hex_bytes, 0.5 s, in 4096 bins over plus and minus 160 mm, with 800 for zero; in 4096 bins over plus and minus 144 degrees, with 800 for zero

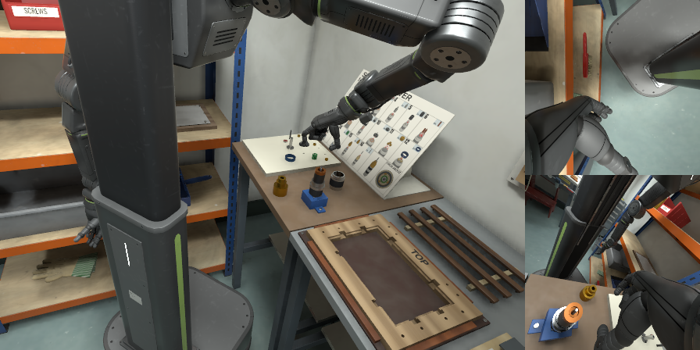R 193 416 790, -1 100 -1, -98 0 22, 34, tips 14 8 94, 13 73 97, 5 36 62, -9 34 55, -18 33 50. L -480 790 744, -36 58 -73, -12 -81 -58, 81, tips 13 10 103, 18 -89 104, 3 -90 105, -11 -90 102, -24 -88 86. Base. Camera 1375, 5 55 83, 100 -9 0

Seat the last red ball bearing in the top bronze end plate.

308A2A8CD8007FE7FFC7B8048597FB81577A7F0800800800800800800800800800800800800800800800000800800800800800800800800800800800800800800800800800800
